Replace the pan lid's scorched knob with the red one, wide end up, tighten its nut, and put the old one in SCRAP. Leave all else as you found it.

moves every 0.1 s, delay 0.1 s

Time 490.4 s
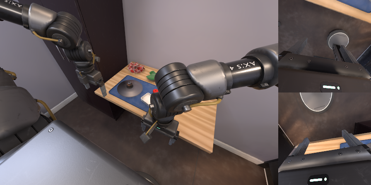C546 R518611295500600500412500548110e575520292 L443598347500600500588500452110e394496324 E529546

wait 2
L500501500
L500502500500501498500
L501504499500501497500e494503498
L501505499500501496500e494503497
L501507498500502495500e492504497
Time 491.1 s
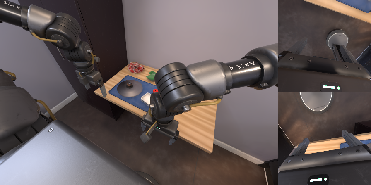C546 R518611295500600500412500548110e575520292 L443599347503600500587497452110e392498323 E529546

L502508498500502494500e489507497
L503509498500502493500e488509496
L503511498500503492500e486511495
L504512498500503490500e485512495
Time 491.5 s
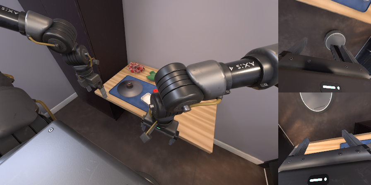C546 R518611295500600500412500547110e575520292 L444602347512599500585489449110e387501321 E529546

L506513498501503489500e483514495
L507514497501503488500e482516494
L508514496502503487500e481519493
L510514497503503486500e481520493
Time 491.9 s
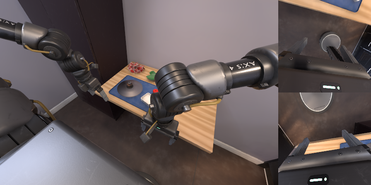C546 R518611295500600500412500548110e575520292 L446608346528596500580476445110e380508319 E529546

L512514497504503486500e481522494
L514514497504502485500e481525494
L515514497505502484500e481528494
L517513498506501484500e482530494
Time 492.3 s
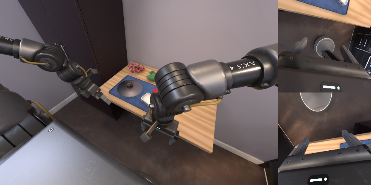C546 R518611295500600500412500548110e575520292 L452614344548587503571463440110e372518317 E529546

L518512498507500484500e483532494
L519512498508499484500
L519511498509499484500
L519511497510499486500e489537496
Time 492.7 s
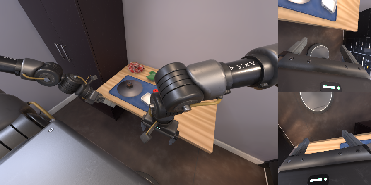C546 R518611295500600500412500548110e575520292 L459620344567573512561454435110e366533315 E529546

L520511497513502488500e491541497
L521511495518509492500e495543499
L520511493522516497500e497538501
L520511491525521500500
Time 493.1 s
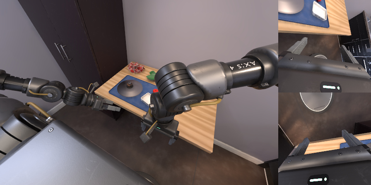C546 R518611295500600500412500548110e575520292 L468625342579558520548462421110e363550314 E529546

L520510489527525503500
L519509489529528505500
L517507489530531505500
L516506488530533505500e508516511
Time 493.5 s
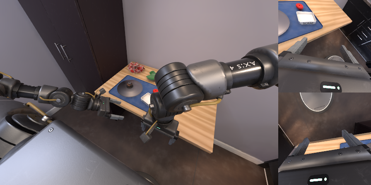C546 R518611295500600500412500548110e575520292 L476629338583555512515500401110e365560317 E529546

L516505489531533504500e509514512
L515505490533535503500e513513515
L514505489532536503500e513513515
L512503491532536502500e514509516
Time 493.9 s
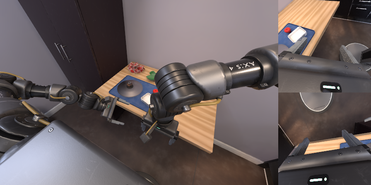C546 R518611295500600500412500547110e575520292 L482631333582558497467543416110e370566323 E529546

L511503491533537500500e515509516
L510503493532537499500e516505518
L508502493531537499500e518502519
L507501495531538498500e518500519
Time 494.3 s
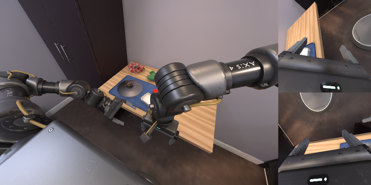C546 R518611295500600500412500548110e575520292 L487632330576563482435571472110e377568330 E529546

L506500496530538498500e519500519
L505500498529538497500e520498519
L503500499528538497500e521495519
L503500500526538496500
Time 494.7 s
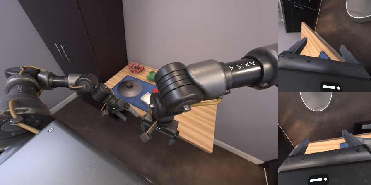C546 R518611295500600500412500548110e575520292 L489633329565570472441571540110e385568338 E529546

L503499501525538496500e524490520
L504500502524537496500e525487520
L504500503523536496500e525483519
L503500504522537496500e526482518
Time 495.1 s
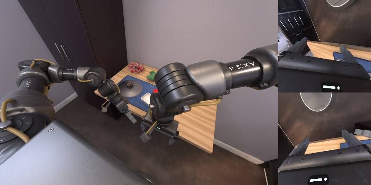C546 R518611295500600500412500548110e575520292 L490633329552578466481549585110e395562346 E529546

L502500506521536497500e527480517
L501500507520535498500e527479515
L501500509519533498500e526476513
L499500511518532499500e525475511
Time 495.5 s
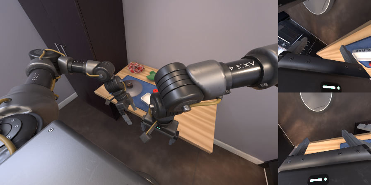C546 R518611295500600500412500548110e575520292 L491633332538587468531521593110e406554353 E529546

L497499513517531500500e524474509
L495497515515530501500e522473507
L494496516514528502500e521473505
L493495517514527502500e519474503
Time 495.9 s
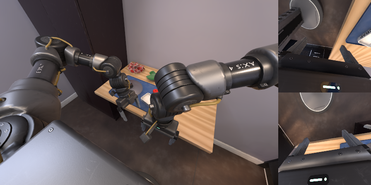C546 R518611295500600500412500548110e575520292 L489632338525593475569501572110e416542356 E529546

L493494517512525503500e518474502
L492494518511523504500e516475501
L491493517510521504500e515476499
L491492517509519504500e513477498
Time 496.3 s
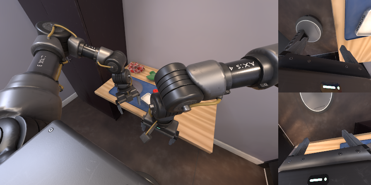C546 R518611295500600500412500548110e575520292 L486630345514598485590494542110e422532356 E529546

L492492516508516504500e512479497
L492492514507515504500e510483497
L492492513506513504500e508485497
L493493511505511504500e507487498
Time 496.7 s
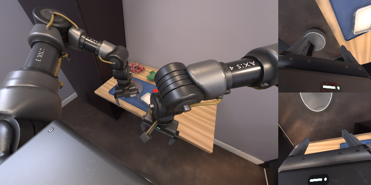C546 R518611295500600500412500547110e575520292 L482626352505600493598496519110e426524355 E529546

L495494509505509503500e506489498
L496495508504507502500e505489497
L497496506502505502500
L498497503501503502500
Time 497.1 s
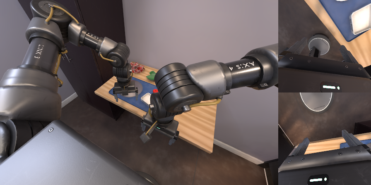C546 R518611295500600500412500547110e575520292 L480624356501600499600499506110e428520354 E529546

L499499501
hold
hold
hold
B502500503
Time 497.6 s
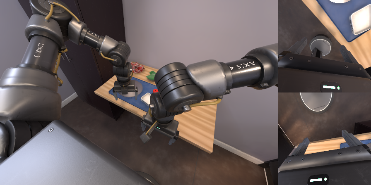C546 R518611295500600500412500548110e575520292 L480624357500600500600500505110e429519354 E529546

B509500512
B519500525
B529501537
L499502504 B537502549
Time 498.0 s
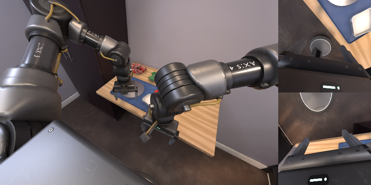C546 R518611295500600500412500548110e575520297 L480623357500600500600500505110e428520356 E529546

B544502558
B550503564
B555503571
R499500500 L499500500 B558504574
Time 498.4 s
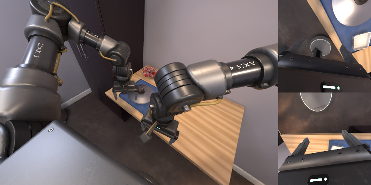C546 R518611295500600500412500548110e574520297 L479623357500600500600500505110e426519355 E529546

B558504575
B555504572
B554504569
B548503562
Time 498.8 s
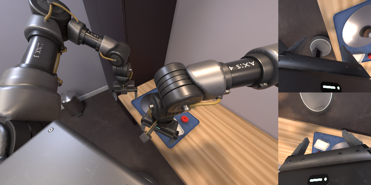C546 R518611295500600500412500548110e574520296 L479624356500600500600500505110e426519354 E528546

B543503554
B535502544
L501499498 B526501533
R500499498 L501499498 B517501521
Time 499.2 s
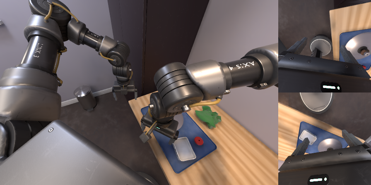C546 R518611295500600500412500547110e575520293 L479624356500600499600500505110e428519353 E528546

B507501510
R501499497 L501498497
hold
hold
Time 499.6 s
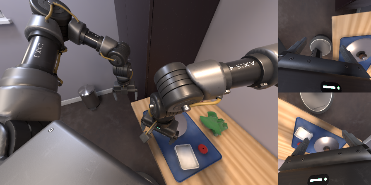C546 R518611295500600500412500548110e575520292 L480623357500600500600500505110e429519354 E529546

hold
hold
B500500500 E493503
E470513
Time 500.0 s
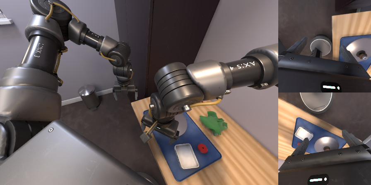C546 R518611295500600500412500547110e575520292 L480624356500600500600500505110e429519353 E528546

E439527
E413538
E405542
E419536
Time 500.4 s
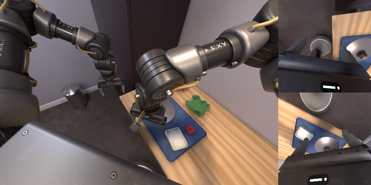C552 R501609299500600500403500523110e557518311 L448621349500600500595500531110e399517333 E513553

E449522
hold
hold
hold
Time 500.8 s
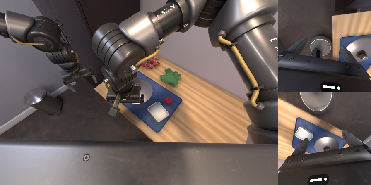C558 R486607299500600500400500500110e537516324 L423620335500600500586500551110e379516309 E500558

hold
hold
hold
R504503505500510502460
R507507512500521504460
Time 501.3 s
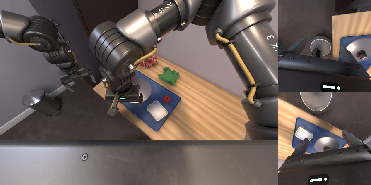C558 R485607299500600500400500501110e538517324 L422620335500600500586500552110e379516308 E500558

R512512520500533506460
R515516525499542508460
R516517527498546509460
R517517527497548510460 L502500500500500500460
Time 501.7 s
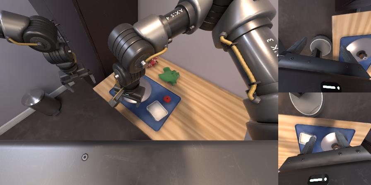C558 R490613308491600501414491550054e552525330 L422620335500600500586500552110e379516308 E500558

R516516526495548510460 L511500502500501500460e504505506
R516516527494547510467 L522501505500502500460e512509513
R517517528492547511500 L535501510500503500460
R517517528491546511500 L545502512500504500460
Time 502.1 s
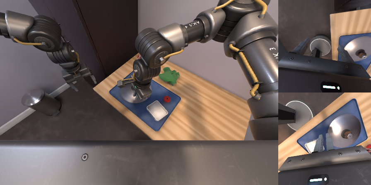C558 R497619320478597505468488594000e571537333 L428620337500600500587500550079e385518313 E500558

R517517528489546511500e542526497 L551502513500504500469
R517516527488546512500 L552502513500504500500
R516515526487545512500 L551502513500505500500
R516516527485544513500 L550502513500505500500
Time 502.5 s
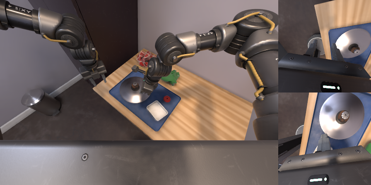C558 R504626331466594507535505593000e588548331 L449620342500600499589501545040e403518323 E500558

R516518527484544513500 L550502513500504500500
R516520527483543513500 L551502513500504500500
R516526526482541513500 L551502514501505500500
R515531524482537512500 L550504513501505499500e548505507
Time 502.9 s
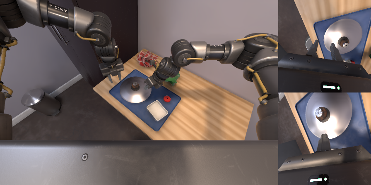C558 R511636344453588511582539543000e603563324 L473621349499600499593501538040e424521329 E500558

R510530515488524508500 L548508512500505499500e549504504
R504525508495512504500 L543513511500505499500e548510503
R500514502499504501500 L529518508501505500500
R499505500 L515519504501504499500
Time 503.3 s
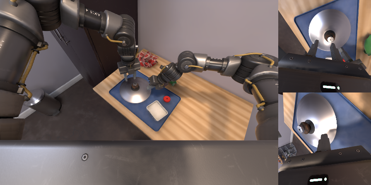C558 R514647349449585512586549517000e606573321 L490626353500600499595501532040e443526330 E500558

L504512501
hold
hold
hold
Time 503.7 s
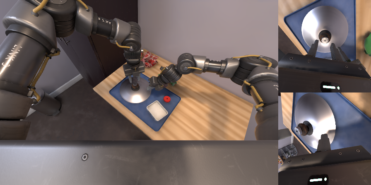C558 R514647349449585512586548517000e606573321 L492631354500600500596500529040e444528331 E500558

hold
hold
R500507499 L500506500
R502514499499500501500 L501513499500501501500
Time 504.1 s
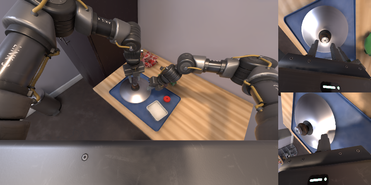C558 R514647349449585512586548517000e606573320 L492631354500600500596500529040e444528331 E500558

R502515499 L502518499
R502510500 L502518500
L501516500
R500506499 L499513500500498500460
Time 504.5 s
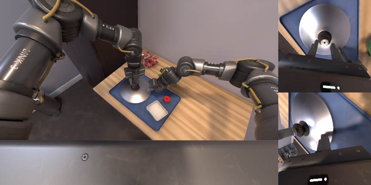C558 R515652349448585512585550517000e606576320 L493639354499600500596501528040e446534332 E500558

L499508501500488500500
L500503500500476500500
L499501500500462500500
L499501500500450500500
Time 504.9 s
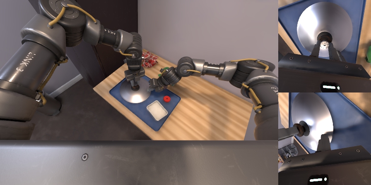C558 R515651349448585512585550517000e606576320 L493640354500600500587500550027e445538333 E500558

L499501500500444500500
L499501500500442500500
L499501500500443500500
L499501500500443500500
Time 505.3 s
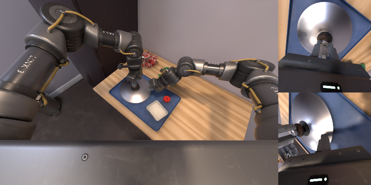C558 R515651349448585512585550517000e606576320 L493640354500600500525500597027e443544333 E500558

L499501499500443500500
L499501499500443500500e496506501
L499501499500443500500e498500501
L499501499500443500500e498499501
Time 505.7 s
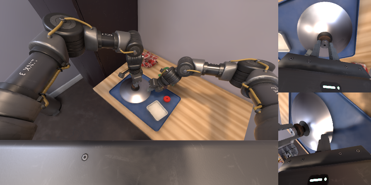C558 R515651349448585512585550517000e607576320 L493640354500600500445500584027e441547334 E500558

L499501499500444500500e498501501
L499501499500444500500e498500501
L500501498500443500500e500499500
L500501498499443500500e500500500
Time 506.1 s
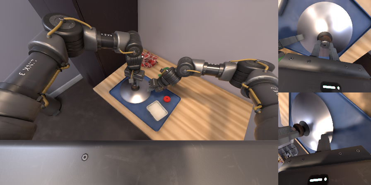C558 R515651349448585512585550517000e607576320 L493640354500600501402500518027e441546334 E500558

L500501498499443500500e500500501
L500501498499444500500e499503501
L501501498499443500500e500501501
Re498500501 L501501499499443499500e498502500
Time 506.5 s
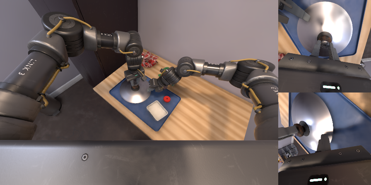C558 R515651349448585512585550517000e607576320 L493640354500600501420500440027e441547334 E500558

L501501499500443499500e499500500
L501501499500443499500e499499500
Re498504500 L501501499500444499500e500499500
Re498504500 L501501499500444499500e499502500
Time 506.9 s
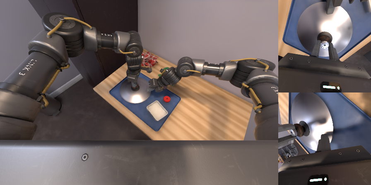C558 R515651349448585512585550517000e607575320 L493640354500600501490501401027e441546334 E500558

Re498503500 L501501500500443499500e500501500
Re498503500 L501501500500443500500e501499500
L501500500500443500500e501500500
L501500500500445500500
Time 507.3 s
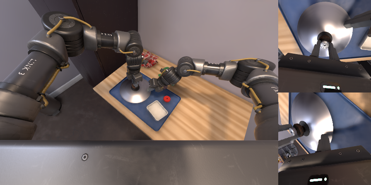C558 R515651349448585512585550517000e607576320 L493640354500600500566500425027e441546334 E500558

L501501500500455500500
L501501501500467500500
L501501501500482500500
hold
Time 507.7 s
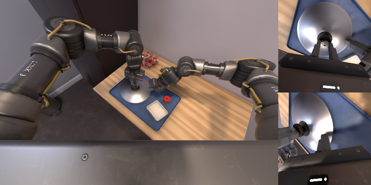C558 R515651349448585512585550517000e607575320 L493640354499600500597500474027e440550334 E500558

hold
hold
L500501501500512500510
L499501501500525500508e501491500
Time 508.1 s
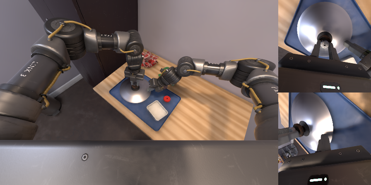C558 R515651349448585512585550517000e607575320 L493640354500600500597500475027e440550334 E500558

L499501501500539500500
L499501501500549500500
L499500501500554500500
L500500501500555500500e505484499
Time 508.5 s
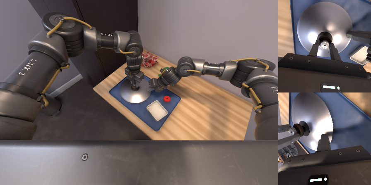C558 R515651349448585512585550517000e607576320 L493640354500600500565500424035e441545334 E500558

L500500501500555500500
L500500501500555500500
L500500500500555500500
L500500501500556500500e507486498
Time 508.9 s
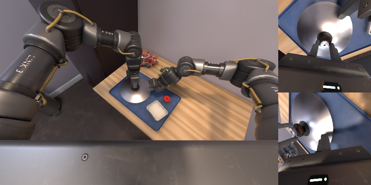C558 R515651349448585512585550517000e606575320 L492640354500600501491501400035e443539333 E500558

L500501501499556500500
L500500501500555500500
L500501500500555500500
L500500501500555500500e502496499
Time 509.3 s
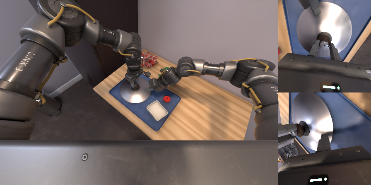C558 R515652349448585512585550517000e606576320 L492640354500600500422500438035e447534332 E500558

L500501501500555500500e499501500
L499501501500555500500e497504501
L499500500500556500500e497503501
L500500500499555500500
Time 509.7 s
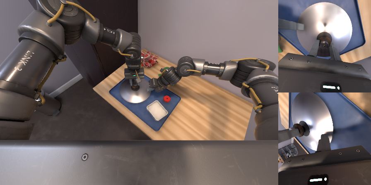C558 R515651349448585512585550517000e607575320 L492640354500600500401500514035e446535332 E500558

L500501501500556500500e501500500
L500501501500556500500
L499501501500555500500e500500500
L500500501500555500500e497504501
